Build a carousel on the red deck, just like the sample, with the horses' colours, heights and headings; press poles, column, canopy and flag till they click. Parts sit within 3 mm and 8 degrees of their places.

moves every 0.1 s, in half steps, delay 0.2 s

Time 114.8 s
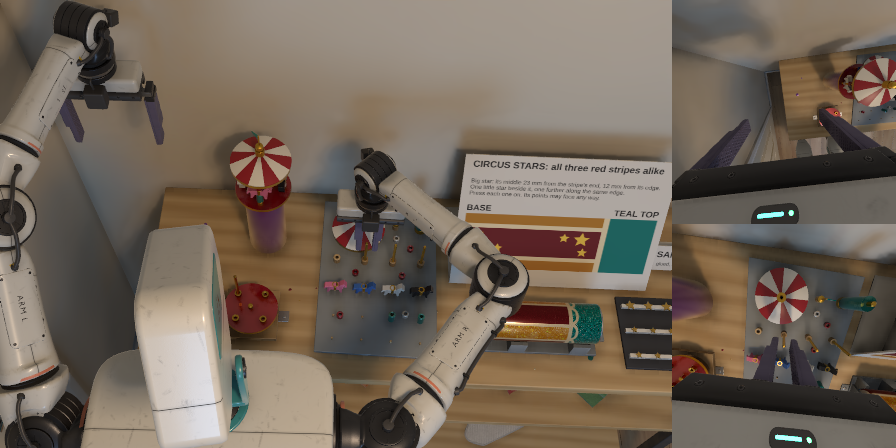C559 R523851447500600500600500494022e570778389 L411773458500600500600500498128e389726389

hold
hold
R500500500500500500478
hold
hold
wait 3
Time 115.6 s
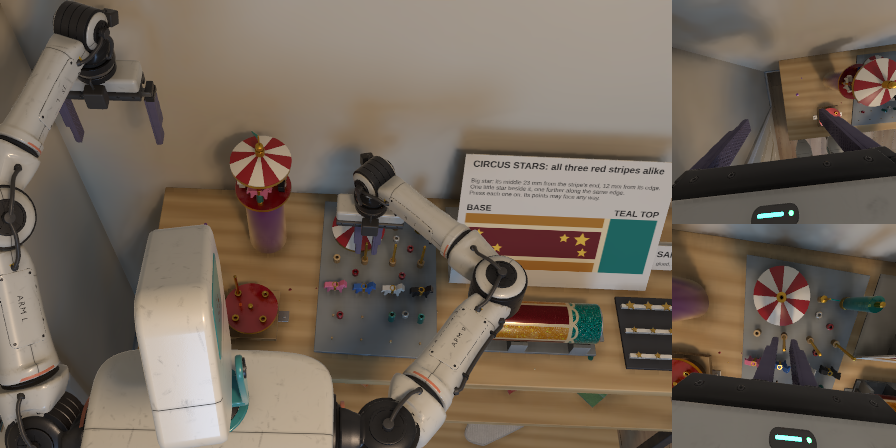C559 R523853447500600500600500494013e570779389 L411773458500600500600500498128e389726389

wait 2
R500492500
R500482500
R498462500
R494446497500498500500
R479448490498490500500
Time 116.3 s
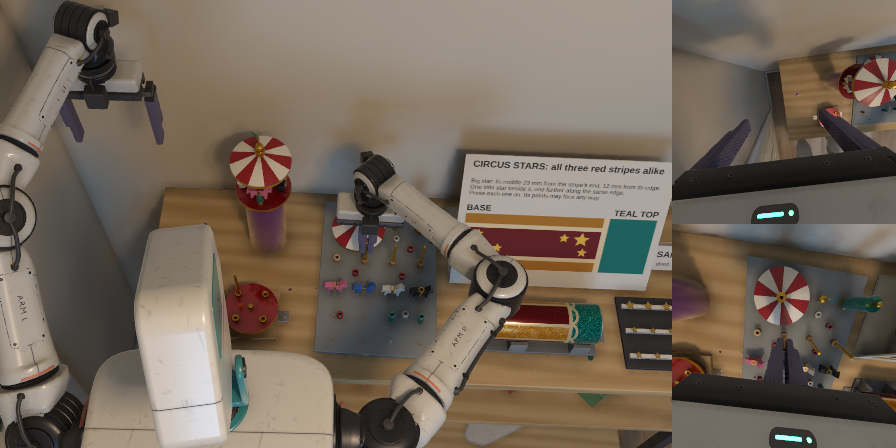C559 R523851447500600500600500494004e571777389 L411773458500600500600500498128e389726389

R460462480498480500500
R433480469500470500500
R412494459500462500500
R400500454500456500500
R398502452500454500500e455496528
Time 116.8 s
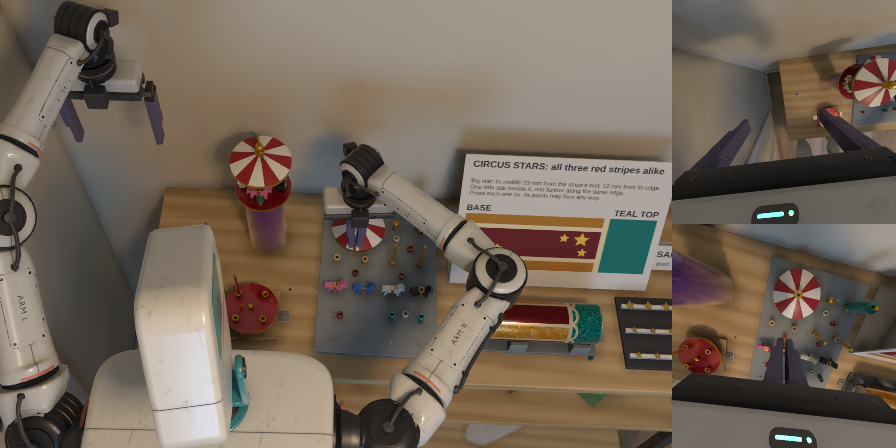C559 R512840442500600500599500511004e566773392 L411773458500600500600500498128e389726389

R398500452498454502500e447492529
R400500454498456502500
R404500454500456500500
R412500459500460500500
R433500469500470502500
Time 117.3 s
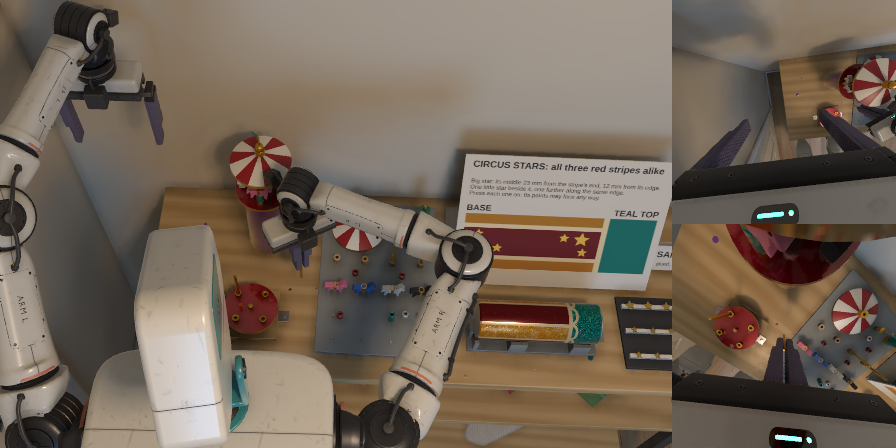C559 R484840430500600500586500552004e551772400 L411773458500600500600500498128e389726389

R458500480500482502500
R481500490500492502500
hold
hold
hold
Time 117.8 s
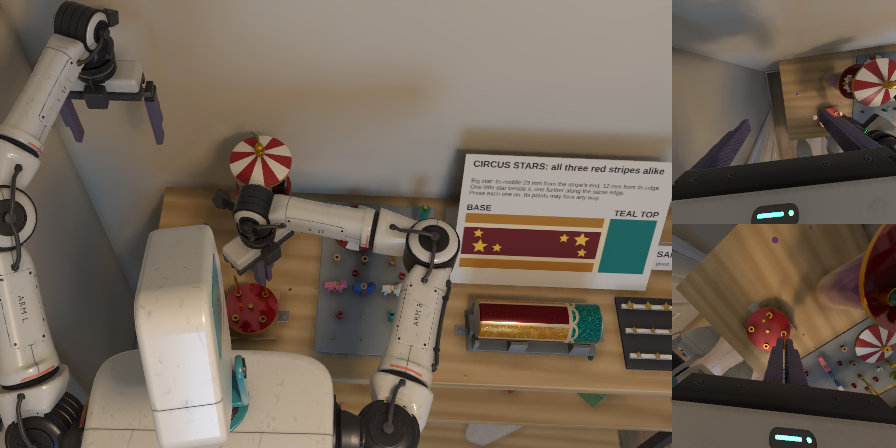C559 R471840423500600500573500568004e544773403 L411773458500600500600500498128e389726389

hold
R500506500
R500512500
R500516500
R500516500
R500514500
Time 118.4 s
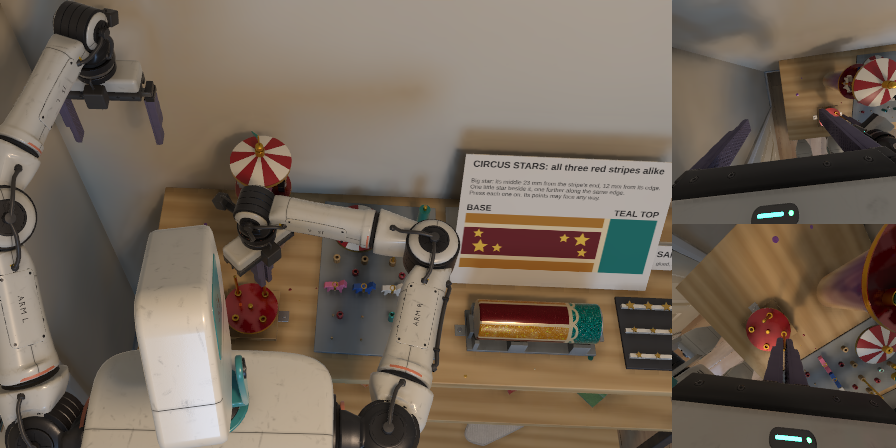C559 R471842423500600500574500568004e544774403 L411773458500600500600500498128e389726389

R500514500
R500516500
R498516500
R498520498
R498524498
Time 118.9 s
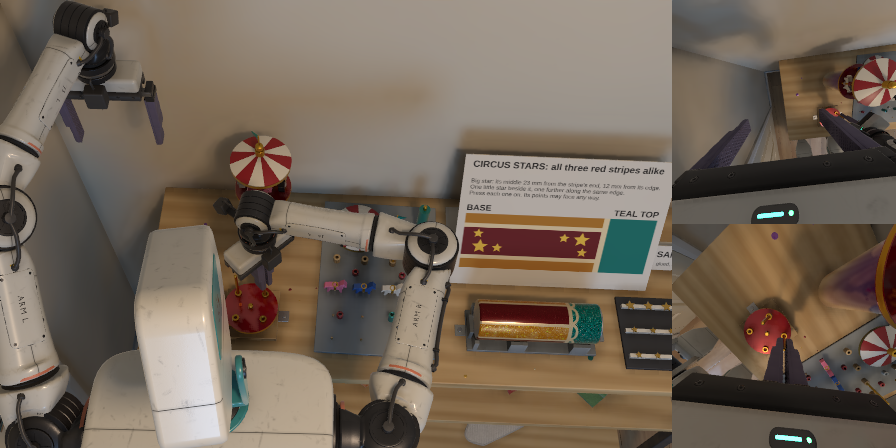C559 R471845424500600500574500568004e543775403 L411773458500600500600500498128e389726389

R498524498
R498520496
R500504498
R502488500
R502486500
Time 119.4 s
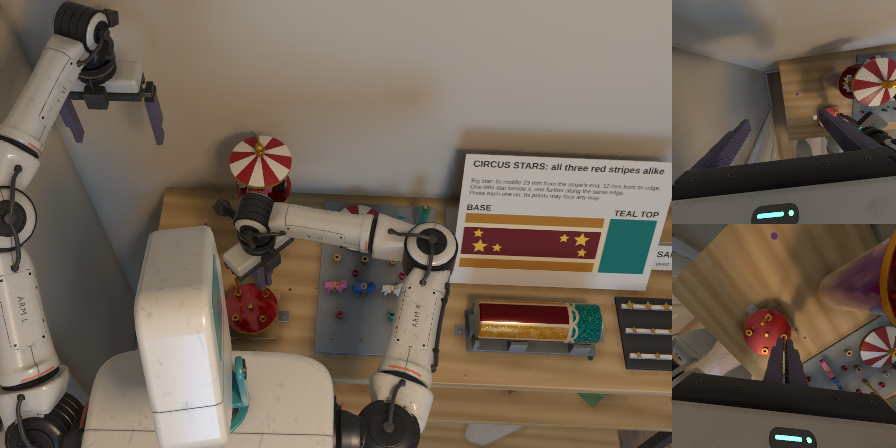C559 R471846424500600501574499567004e543776403 L411773458500600500600500498128e389726389

hold
hold
hold
hold
R500504500
R500510500500500500512
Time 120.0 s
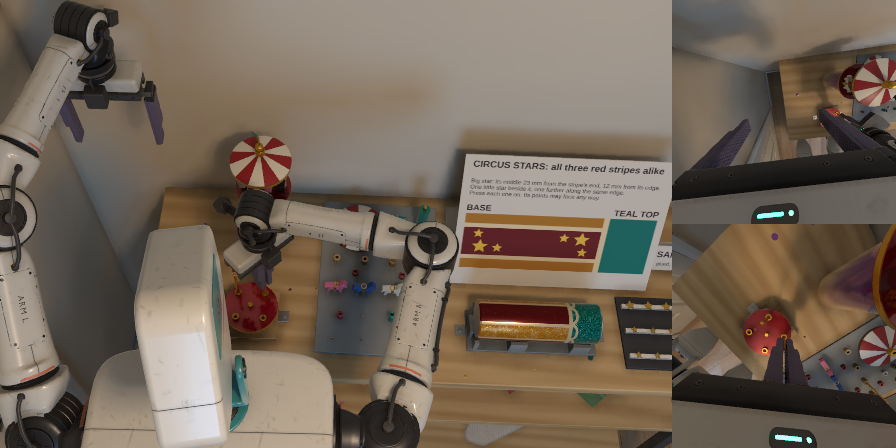C559 R471845424500600500574500568004e544775403 L411773458500600500600500498128e389726389

hold
hold
hold
hold
hold
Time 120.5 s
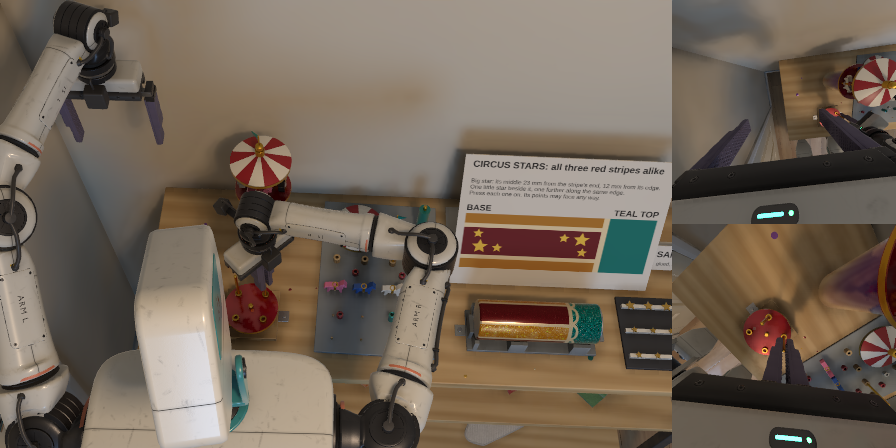C559 R471846424500600500574500568016e544775403 L411773458500600500600500498128e389726389

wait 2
R500492500
R500482500
R500464500
R500454500
R502462500
R506478501
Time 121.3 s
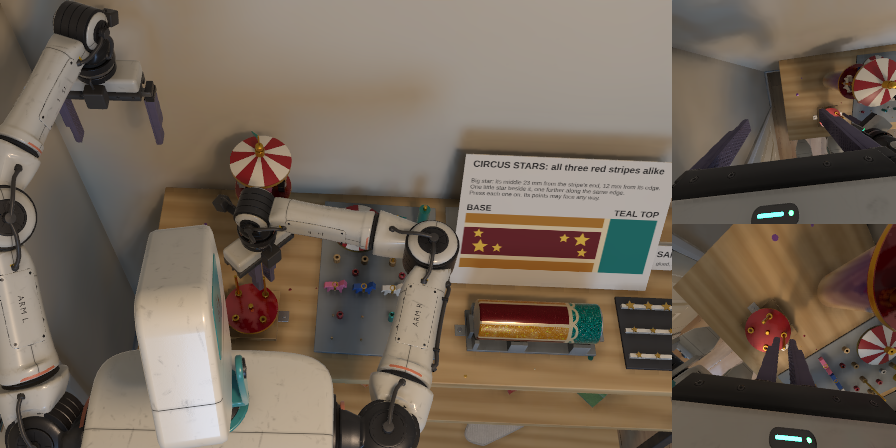C559 R471840424500600500574500568016e544772403 L411773458500600500600500498128e389726389

R519492508500504500500
R541500514500510500506
R566506523500516500500
R585506530500520500500
R593508533498522500500
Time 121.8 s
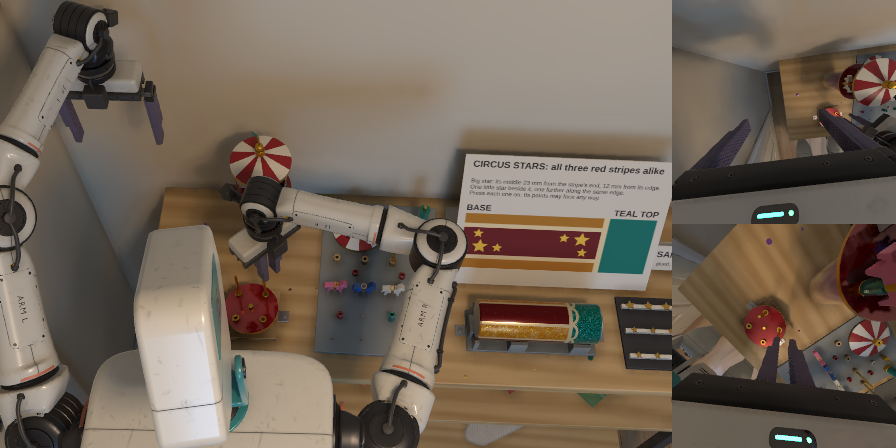C559 R478836426500600500577500564016e551771400 L411773458500600500600500498128e389726389

R597510534500522500500
R597510534500522498500
R597510534500522498500e551498467
R597510534500524498500
R597510534500524500500
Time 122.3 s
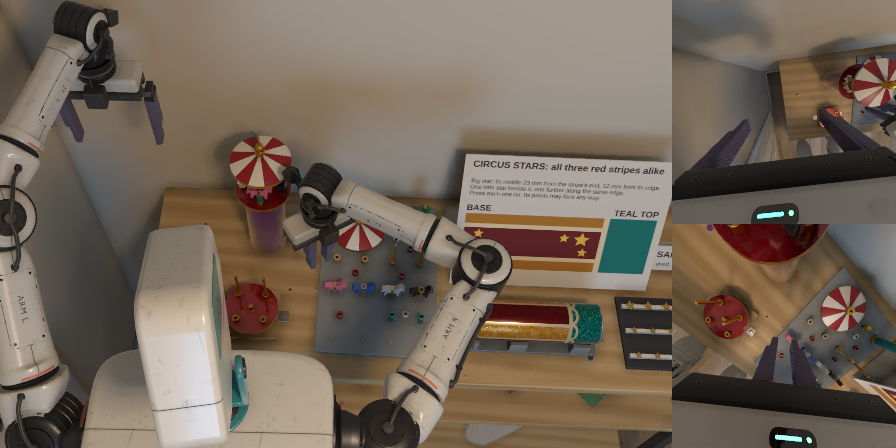C559 R504839435500600500588500547022e567773391 L411773458500600500600500498128e389726389

R597510534500522500500
R595508533500522500500
R583508530500520498500
R570510525500516498500
R547510517500510498500
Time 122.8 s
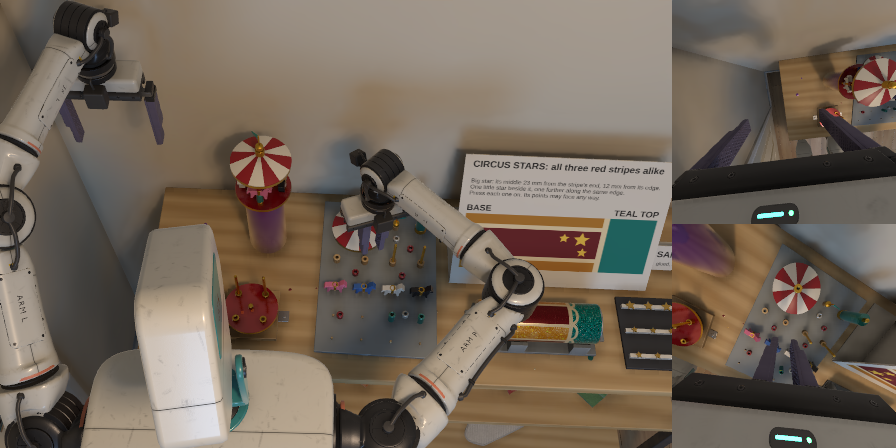C559 R530841443499600500596501526022e577774384 L411773458500600500600500498128e389726389

R523508508502506498500
hold
R500502500500500500500
hold
hold
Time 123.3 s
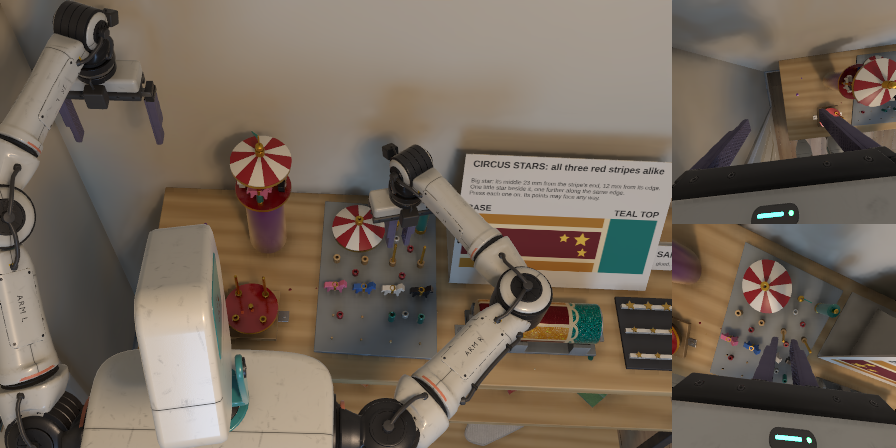C559 R539843446500600500598500520022e578775382 L411773458500600500600500498128e389726389

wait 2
R500502500
R500512500
R498526500
R498538502
R498542502
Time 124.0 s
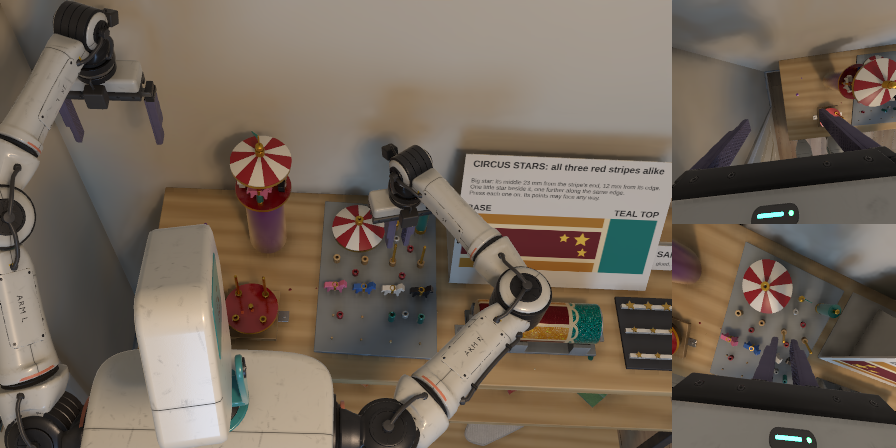C559 R538845446500600500598500520022e578776383 L411773458500600500600500498128e389726389

R500534500
R500520500
hold
R500502500
R500500500500500500478
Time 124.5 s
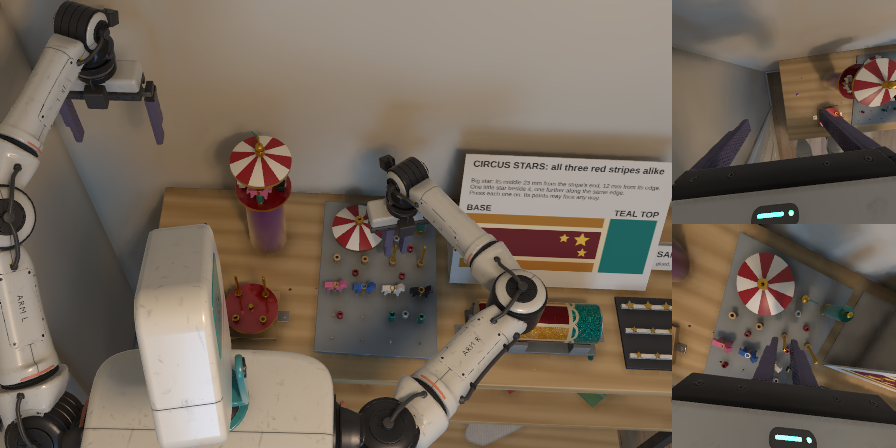C559 R538853447500600500598500520022e577779383 L411773458500600500600500498128e389726389

hold
hold
hold
hold
hold
hold
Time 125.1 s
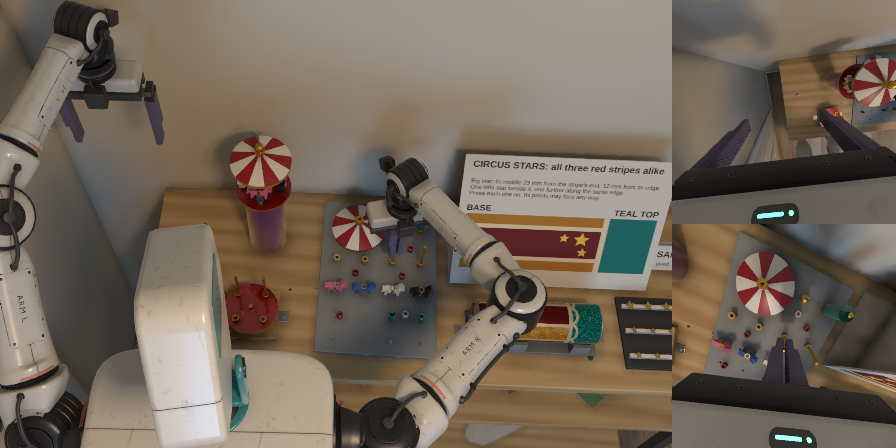C559 R538853447500600500598500520005e577779383 L411773458500600500600500498128e389726389

hold
R500492500
R500482500
R498460500
R494438497
R481422490500496500500e498464502
R462422480500492500500
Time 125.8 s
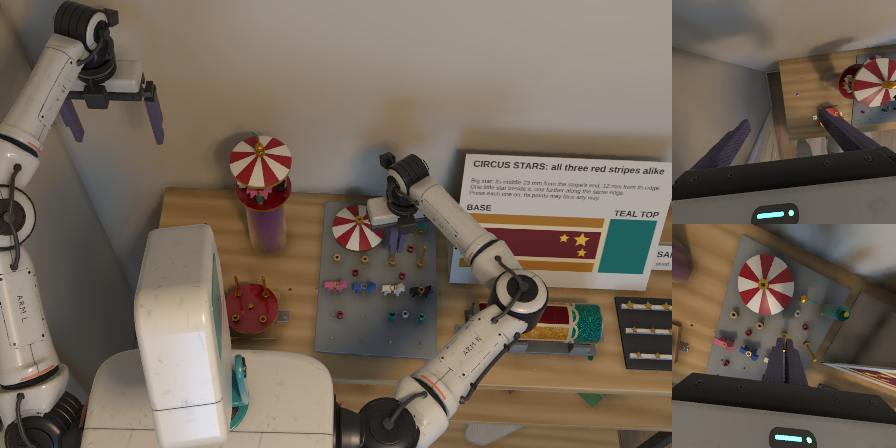C559 R538847447500600500598500520005e578776383 L411773458500600500600500498128e389726389

R436438472500488500500
R417460462498484500500
R408482459498482500500
R404494456500482500500
R404500456500482500500
